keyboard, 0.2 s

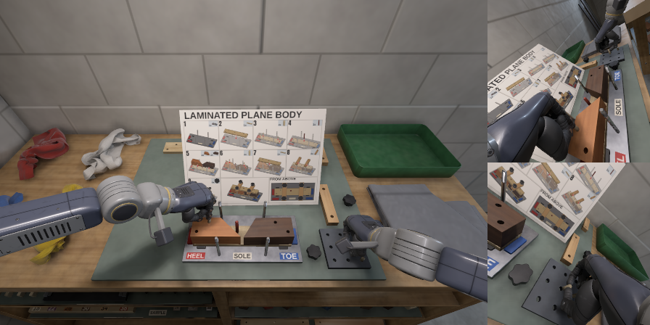R 279 598 275, 0 100 0, 4 0 100, 0, tips 18 35 106, 19 54 108, 7 44 66, -10 42 59, -22 41 54. L -96 534 321, 18 98 8, -78 19 -60, 0, tips 21 -44 80, 17 -47 124, 6 -43 74, -10 -41 66, -22 -39 60. Base. Head 0 46. Camera 645, 0 72 70, 100 0 0

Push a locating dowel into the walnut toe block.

L> f7
